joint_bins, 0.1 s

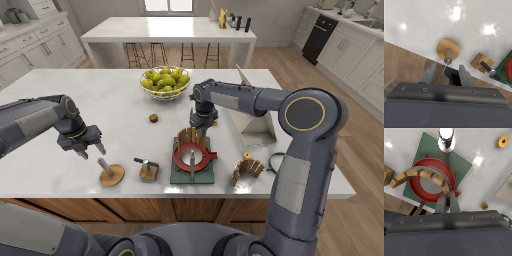R joints -17 40 12 80 -28 71 3, 506 -48 161, 0 0 -100, 58 -81 0, 8. L joints -9 6 -28 103 -18 66 7, 379 373 188, 0 0 -100, 33 -94 0, 52. Torso joints 589. Base. Head 0 47. Camera 53 1 682, 68 0 -73, 0 -100 0

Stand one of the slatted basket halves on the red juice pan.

129 130 127 130 127 124 129 0 128 128 128 128 128 128 128 120 128 128 128 128 128 128
